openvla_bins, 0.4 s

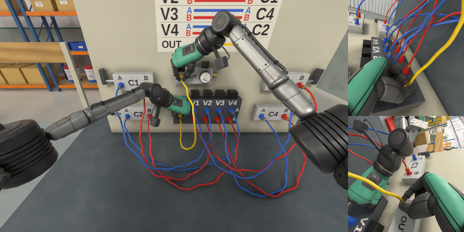R 29 -142 548, -1 39 92, -100 1 -1, 0, tips 16 39 124, 17 55 126, 7 44 63, -10 42 57, -22 41 51. L 28 8 647, 0 40 92, -100 -1 1, 0, tips 17 -39 124, 17 -56 126, 7 -45 64, -10 -42 56, -21 -41 52. Base. Head 0 28. Camera 498, 0 -84 -54

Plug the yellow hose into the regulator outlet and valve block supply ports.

126 131 118 128 128 128 0 128 128 128 128 128 128 128 128 128 127 129 127 128 128 128 131 132 119 128 128 128 0 128 128 128 128 128 128 128 128 128 128 127 128 128 127 127 129 128 128 128 128
